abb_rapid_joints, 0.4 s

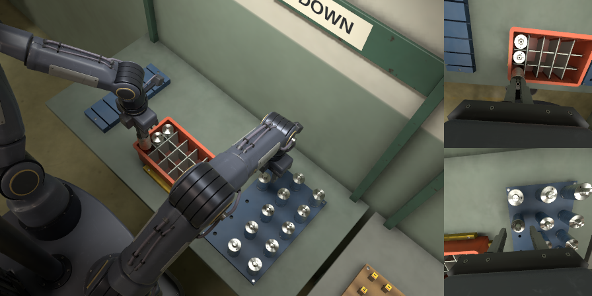R joints -11 38 -13 80 -13 63 7, 546 -221 111, 1 0 -100, 0 -100 0, 50. L joints 2 21 35 110 -31 67 49, 375 95 163, 0 0 -100, 0 -100 0, 8. Torso joints 511. Base. Camera 79 -458 1138, 37 32 -87, 69 -72 3
T_ROB_R: MoveAbsJ [-11.3,38.3,-13.4,80.1,-13.1,62.7,6.5], vmax, fine, tool0;
T_ROB_R: g_MoveTo 49.8;
T_ROB_L: MoveAbsJ [1.5,21.3,34.9,110.1,-31.4,67.2,49.0], vmax, fine, tool0;
T_ROB_L: g_MoveTo 8.5;
Set_torso [511.0];
Set_base [0.0,0.0,0.0];

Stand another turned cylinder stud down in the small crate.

T_ROB_R: MoveAbsJ [-9.7,41.6,-13.5,81.6,-13.0,58.0,6.6], vmax, fine, tool0;
T_ROB_L: MoveAbsJ [1.5,24.0,33.2,112.5,-34.2,62.8,50.3], vmax, fine, tool0;
T_ROB_L: g_MoveTo 0.0;
Set_base [0.0,0.1,0.0];
